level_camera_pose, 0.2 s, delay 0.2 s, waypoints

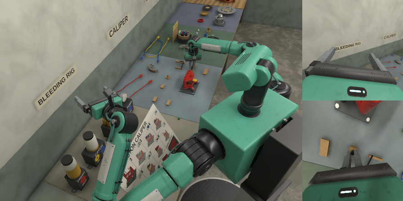R 238 1056 1375, -1 100 0, -99 -1 -12, 11. L -258 600 640, -66 7 75, 74 22 64, 110. Base. Camera 1099, -4 71 70, 100 6 0
R559764594499600500401499488011 L436650410434507575574522564110 B500500500

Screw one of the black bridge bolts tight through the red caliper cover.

R559753593500600500401500488000
